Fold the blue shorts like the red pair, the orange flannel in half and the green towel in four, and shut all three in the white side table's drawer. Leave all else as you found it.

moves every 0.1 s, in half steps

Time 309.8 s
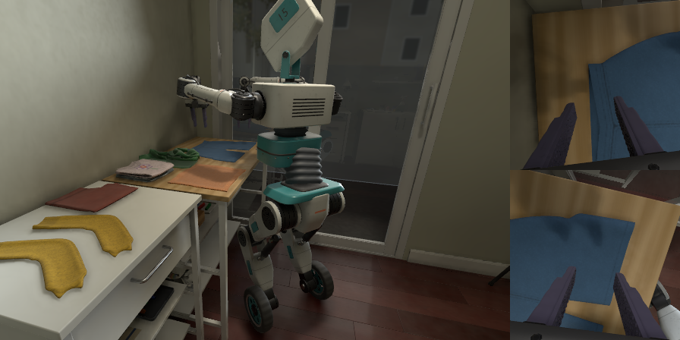C520 R487572637500600500599500484054e562507630 L421572634504597526599500484054e428512543

hold
hold
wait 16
R502502506 L504502505
R507506512 L506506510500502500500
R512512525500502500500 L512514519
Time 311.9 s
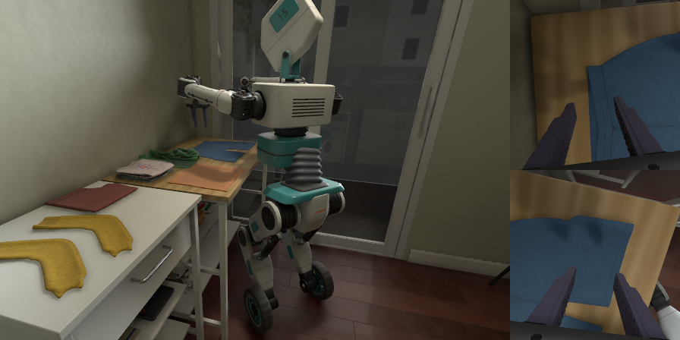C520 R488572638500600500599500484054e563507630 L422572636504597526599500484054e429513544

R516518535500504500500 L517520528500504500500
R520526539500506500500 L522524534502504499500
R522530539500506500500 L522530534502504499500
R518534536500504500500 L519534531502506499500
R517536532500504500500 L518536529502506499500
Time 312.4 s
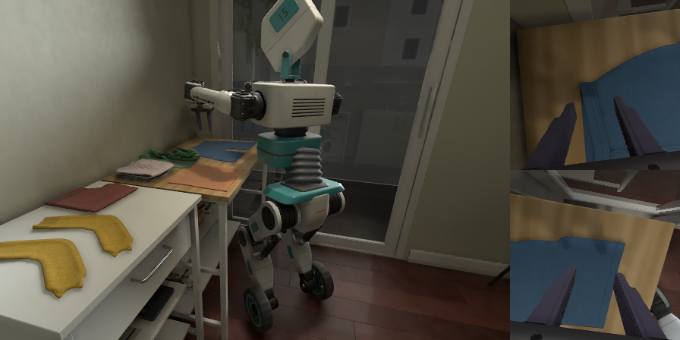C520 R493579648500600500598500480054e567511633 L427579644506596526598500479054e434517552

R514538525500506500500 L517538526502504499500
R510540520 L513538523501504502500
R506542515500502500500 L510540520501504502500
R506544509 L509544518
R504544505 L506542515
